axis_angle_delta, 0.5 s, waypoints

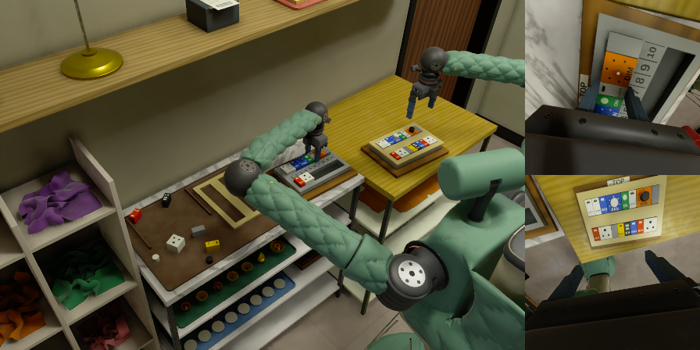R 539 -348 1105, 0 0 -100, 0 -100 0, 110. L 755 -17 896, 1 0 -100, -100 0 -1, 44. Base. Camera -345 1020 2130, 61 -44 -67, -58 -81 0

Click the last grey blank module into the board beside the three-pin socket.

right position: 0.0 0.0 0.0; rotation: -1.00 0.01 0.05 0.1
left position: 0.0 0.0 -0.1; rotation: 0.59 0.80 0.00 0.6; gripper: 5.6
base: 0.0 0.0 0.0
